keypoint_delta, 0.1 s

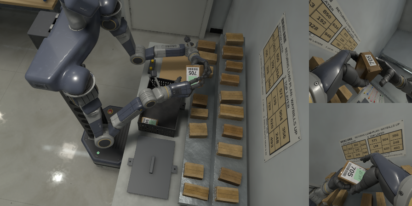R 175 951 644, 53 42 73, 83 -44 -35, 96, tips 15 -11 123, 24 104 125, 7 106 126, -10 40 66, -21 39 59. L 209 982 689, -41 -5 -91, -83 44 35, 70, tips 15 -5 124, 23 -90 125, 6 -90 125, -10 -43 56, -22 -41 51. Base. Camera 1312, 0 88 47, 100 0 0

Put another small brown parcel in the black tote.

R510509515500499500500500500t500500500i500502499m500500500r500500500l500500500 L500500500513493496488506506t501489500i499504500m500506500r500500500l501501501 B500500500
